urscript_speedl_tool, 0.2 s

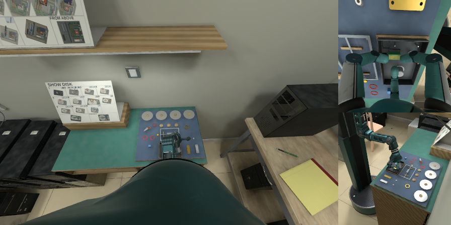R 30 827 304, 0 100 0, -43 0 -90, 26, tips 0 -24 137, 19 11 137, -16 9 135. Base. Head 7 54. Camera 1730, 0 81 59, 100 0 0

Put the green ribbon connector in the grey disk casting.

speedl(in_tool([-0.001, 0.001, 0.016, 0.00, 0.00, 0.00]), a=5)
rq_move(216)
set_thumb([0.000, 0.000, 0.000])
set_index([0.000, 0.000, 0.000])
set_middle([0.000, 0.000, 0.000])
set_base([0.000, 0.000, 0.00])
set_head([0.00, 0.00])
